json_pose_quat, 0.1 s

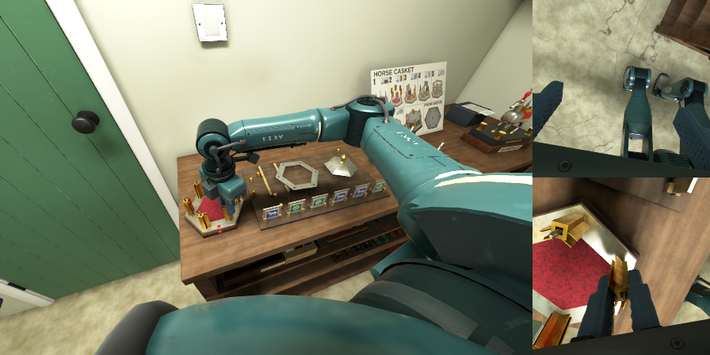R 425 -107 76, 0 1 -100, -95 -32 0, 16. L 304 263 233, 1 0 -100, 0 -100 0, 110. Base. Head -29 43. Camera 101 -41 484, 63 -36 -69, -49 -87 0
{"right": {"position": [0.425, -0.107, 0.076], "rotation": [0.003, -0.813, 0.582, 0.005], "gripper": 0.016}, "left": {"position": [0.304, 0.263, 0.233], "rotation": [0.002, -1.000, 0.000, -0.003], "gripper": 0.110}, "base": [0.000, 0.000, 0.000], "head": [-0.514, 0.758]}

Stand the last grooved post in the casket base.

{"right": {"position": [0.425, -0.107, 0.070], "gripper": 0.000}}
